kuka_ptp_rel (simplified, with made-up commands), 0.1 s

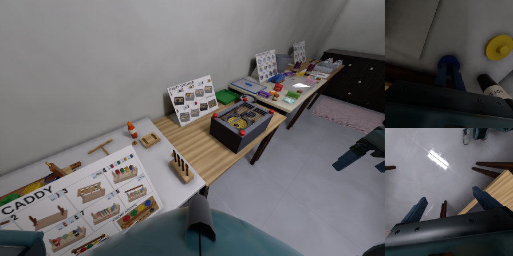R joints 25 106 -27 115 103 -83 17, 325 -462 283, 0 0 -100, 0 100 0, 110. L joints 104 130 -132 96 76 -60 28, 89 612 25, 0 1 -100, -83 56 0, 13. Torso joints 472. Base. Camera 113 3 606, 74 3 -67, 4 -100 0

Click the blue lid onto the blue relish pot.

R: PTP_REL {A1 -0.03, A2 -0.04, A3 0.09, A4 -0.02, A5 -0.01, A6 -0.08, A7 0.03}
L: PTP_REL {A1 -1.77, A2 0.77, A3 3.42, A4 1.88, A5 0.76, A6 -2.09, A7 0.03}
L: GRIP(0.6)
